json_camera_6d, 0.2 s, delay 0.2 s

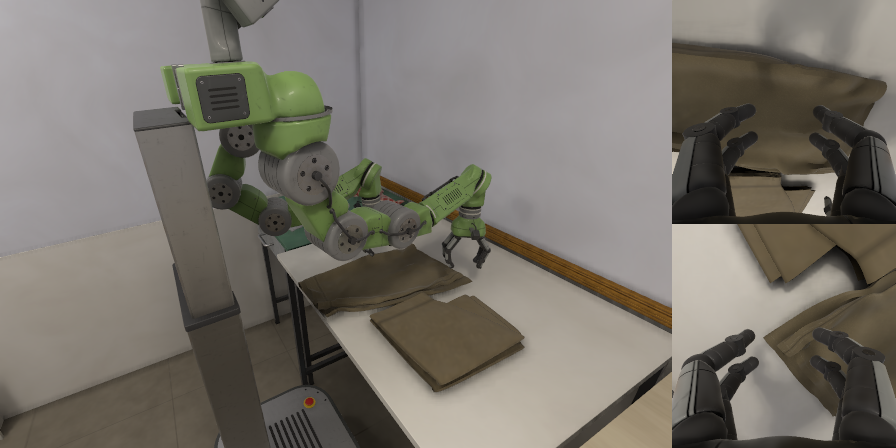R 391 114 1068, 3 93 38, -100 0 8, 64, tips 18 -40 147, 18 40 147, -18 40 147, -18 -40 147. L 139 71 1161, 17 88 43, 81 -38 44, 63, tips 18 40 147, 18 -40 147, -18 -40 147, -18 40 147. Base. Camera 684, -6 -89 -44
{"right": {"position": [0.391, 0.114, 1.068], "rotation": [-0.077, 0.378, -0.923, -0.996, 0.000, 0.084], "gripper": 0.064, "thumb": [0.018, -0.040, 0.147], "index": [0.018, 0.040, 0.147], "middle": [-0.018, 0.040, 0.147], "ring": [-0.018, -0.040, 0.147]}, "left": {"position": [0.139, 0.071, 1.161], "rotation": [-0.553, -0.277, 0.786, 0.815, -0.378, 0.440], "gripper": 0.063, "thumb": [0.018, 0.040, 0.147], "index": [0.018, -0.040, 0.147], "middle": [-0.018, -0.040, 0.147], "ring": [-0.018, 0.040, 0.147]}, "base": [0.000, 0.000, 0.000]}

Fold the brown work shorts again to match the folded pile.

{"right": {"position": [0.386, 0.116, 1.085], "rotation": [0.165, 0.384, -0.908, -0.986, 0.056, -0.155], "gripper": 0.064, "thumb": [0.018, -0.040, 0.147], "index": [0.018, 0.040, 0.147], "middle": [-0.018, 0.040, 0.147], "ring": [-0.018, -0.040, 0.147]}, "left": {"position": [0.199, 0.050, 1.203], "rotation": [-0.516, -0.331, 0.790, 0.848, -0.327, 0.416], "gripper": 0.063, "thumb": [0.018, 0.040, 0.147], "index": [0.018, -0.040, 0.147], "middle": [-0.018, -0.040, 0.147], "ring": [-0.018, 0.040, 0.147]}, "base": [0.000, 0.000, 0.000]}
